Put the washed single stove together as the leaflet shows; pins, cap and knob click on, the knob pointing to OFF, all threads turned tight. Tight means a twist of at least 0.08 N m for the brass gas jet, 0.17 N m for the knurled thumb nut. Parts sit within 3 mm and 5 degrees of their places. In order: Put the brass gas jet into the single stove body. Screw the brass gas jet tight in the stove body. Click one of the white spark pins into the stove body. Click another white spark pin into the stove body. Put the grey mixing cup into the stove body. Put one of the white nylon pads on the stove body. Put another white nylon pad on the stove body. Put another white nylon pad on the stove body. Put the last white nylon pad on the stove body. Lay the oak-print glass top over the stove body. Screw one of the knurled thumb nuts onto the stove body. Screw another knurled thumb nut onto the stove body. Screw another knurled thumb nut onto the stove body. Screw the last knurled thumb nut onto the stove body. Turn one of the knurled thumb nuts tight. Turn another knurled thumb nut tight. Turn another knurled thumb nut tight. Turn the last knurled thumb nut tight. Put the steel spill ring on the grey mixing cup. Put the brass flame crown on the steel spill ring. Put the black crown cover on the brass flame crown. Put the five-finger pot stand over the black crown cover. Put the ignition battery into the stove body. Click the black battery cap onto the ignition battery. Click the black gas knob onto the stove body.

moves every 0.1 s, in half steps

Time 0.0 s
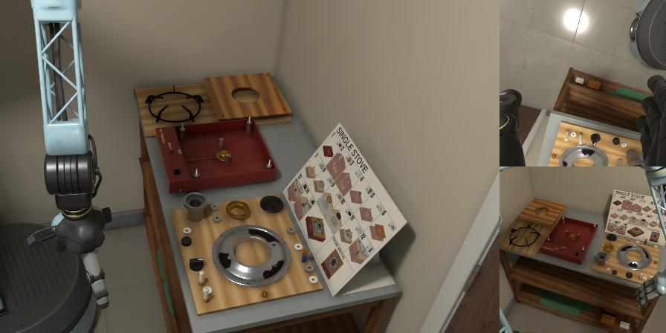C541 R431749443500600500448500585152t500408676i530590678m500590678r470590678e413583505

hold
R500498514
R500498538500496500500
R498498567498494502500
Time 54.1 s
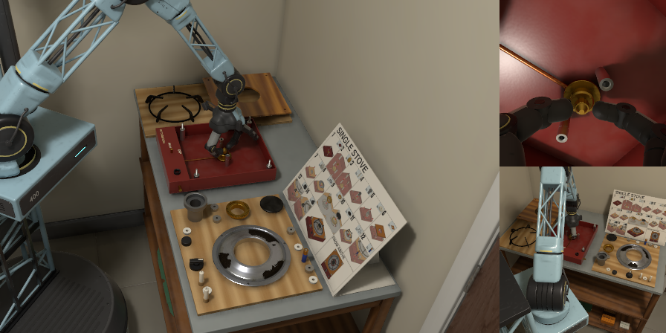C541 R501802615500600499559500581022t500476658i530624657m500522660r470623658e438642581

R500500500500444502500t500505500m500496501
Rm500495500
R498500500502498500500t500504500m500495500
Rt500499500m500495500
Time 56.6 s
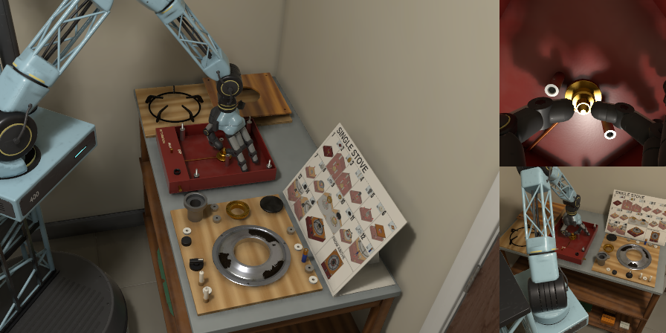C541 R501803615500600500582500443020t500477657i530606671m500520659r470605672e426646601

Ri500504497r500504497
R502500498500488500500i500511492m500501501r500510493
R500500500500448500500t500499501i500513491r500515489
R500500500500414500500i500513490r500513490
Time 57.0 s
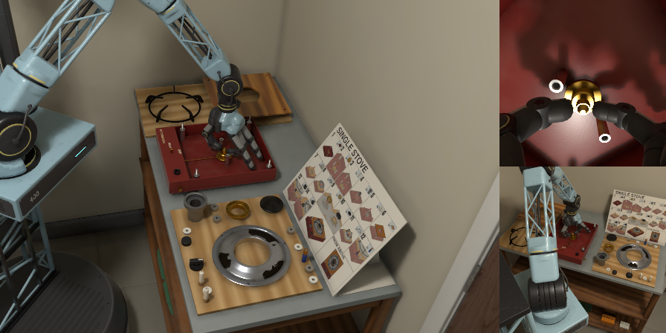C541 R501803615500600500594500467022t500476657i530617663m500521660r470617664e428646599

R500500500500400500500i500508493r500509492
R500500500500398502500i500505495r500505495
R500498500500396502500i500505496r500503497
R500498500502396500500i500503498
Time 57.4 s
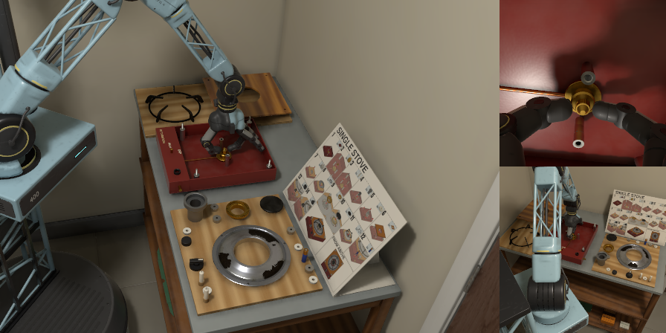C541 R501803615499600499590501543023t500476658i530624657m500522660r470621660e434644588

R500498500502394500500i500501499r500502499e525494456
R502500500500394500500r500504497
R500502500500408500500t500503500m500498500
R500500500500448500500t500505500m500495500
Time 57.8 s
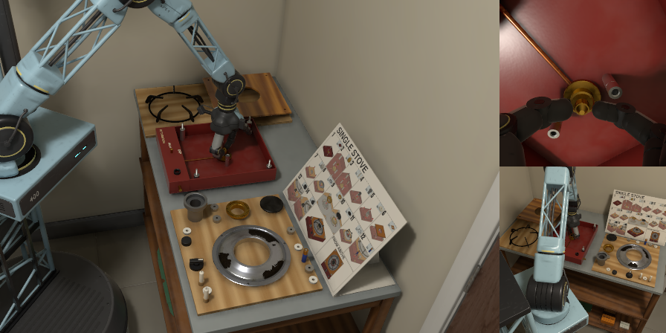C541 R501803615500600500539500592021t500477658i530620661m500521660r470624657e439643579

Rt500505500i500504496
Rt500504500m500495500
Rt500499500m500495500
Rt500500499m500498499
